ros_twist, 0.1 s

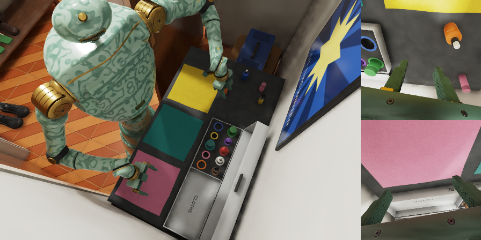R 379 -218 92, 44 18 -88, -38 92 0, 110. L 371 369 132, 34 3 -94, -12 99 -1, 47. Base. Camera 635 -207 1299, -27 24 -93, 75 66 -5

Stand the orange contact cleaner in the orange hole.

right_twist: {linear: {x: 0.000, y: 0.000, z: 0.000}, angular: {x: 0.00, y: 0.00, z: 0.00}}
right_gripper: {position: 0.110}
left_twist: {linear: {x: -0.124, y: 0.105, z: -0.033}, angular: {x: 0.01, y: 0.03, z: 0.22}}
left_gripper: {position: 0.047}
cmd_vel: {linear: {x: 0.000, y: 0.000}, angular: {z: 0.00}}
